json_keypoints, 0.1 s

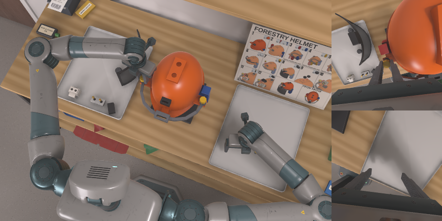R 426 -361 98, 0 0 -100, 25 -97 0, 111. L 563 108 220, 0 0 -100, -22 -98 0, 25. Base. Camera 28 -255 1657, 28 15 -95, 32 -95 -6
{"right": {"points": [425.9, -360.5, 217.7, 409.3, -297.1, 97.7, 441.9, -424.0, 97.6]}, "left": {"points": [563.0, 107.6, 339.6, 558.1, 86.1, 219.6, 567.8, 130.0, 219.7]}, "base": [0.0, 0.0, 0.000]}

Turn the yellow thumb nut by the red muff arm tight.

{"right": {"points": [425.4, -360.3, 218.0, 408.8, -296.9, 98.0, 441.4, -423.8, 98.0]}, "left": {"points": [562.0, 107.1, 339.8, 555.6, 91.3, 219.7, 568.2, 124.1, 219.9]}, "base": [0.0, -0.2, 0.000]}
